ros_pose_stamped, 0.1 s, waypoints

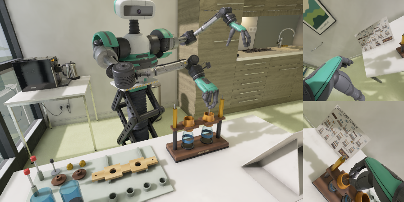R 533 60 970, 4 -1 -100, 100 -8 4, 4, tips 15 37 124, 24 55 126, 6 57 125, -10 43 56, -22 42 51. L 410 489 1205, 0 0 -100, -100 1 0, 96, tips 15 12 123, 21 -106 124, 4 -106 125, -13 -107 122, -28 -104 102. Base. Camera 952 -597 1309, -74 55 -38, 62 79 -5
right_pose: {position: {x: 0.5326, y: 0.0604, z: 0.9702}, orientation: {x: 0.735, y: 0.677, z: 0.011, w: 0.015}}
right_gripper: {position: 0.0044}
right_thumb: {thumb_x: 0.0150, thumb_y: 0.0367, thumb_z: 0.1243}
right_index: {index_x: 0.0239, index_y: 0.0549, index_z: 0.1256}
right_middle: {middle_x: 0.0059, middle_y: 0.0574, middle_z: 0.1252}
right_ring: {ring_x: -0.0102, ring_y: 0.0426, ring_z: 0.0557}
right_little: {little_x: -0.0220, little_y: 0.0417, little_z: 0.0507}
left_pose: {position: {x: 0.4104, y: 0.4893, z: 1.2052}, orientation: {x: 0.704, y: -0.710, z: -0.002, w: 0.002}}
left_gripper: {position: 0.0960}
left_thumb: {thumb_x: 0.0151, thumb_y: 0.0120, thumb_z: 0.1231}
left_index: {index_x: 0.0211, index_y: -0.1057, index_z: 0.1242}
left_middle: {middle_x: 0.0040, middle_y: -0.1062, middle_z: 0.1253}
left_ring: {ring_x: -0.0125, ring_y: -0.1069, ring_z: 0.1216}
left_little: {little_x: -0.0281, little_y: -0.1044, little_z: 0.1022}
base: {forward: 0.0000, left: 0.0000, turn_left: 0.000}

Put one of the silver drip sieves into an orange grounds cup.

right_pose: {position: {x: 0.5328, y: 0.0601, z: 0.9626}, orientation: {x: 0.736, y: 0.677, z: 0.012, w: 0.015}}
right_gripper: {position: 0.0000}
right_thumb: {thumb_x: 0.0156, thumb_y: 0.0498, thumb_z: 0.1201}
right_index: {index_x: 0.0220, index_y: 0.0479, index_z: 0.1230}
right_middle: {middle_x: 0.0059, middle_y: 0.0501, middle_z: 0.1216}
right_ring: {ring_x: -0.0107, ring_y: 0.0421, ring_z: 0.0562}
right_little: {little_x: -0.0216, little_y: 0.0417, little_z: 0.0507}
left_pose: {position: {x: 0.4102, y: 0.4884, z: 1.2057}, orientation: {x: 0.708, y: -0.707, z: -0.001, w: 0.000}}
base: {forward: -0.0002, left: 0.0001, turn_left: 0.001}
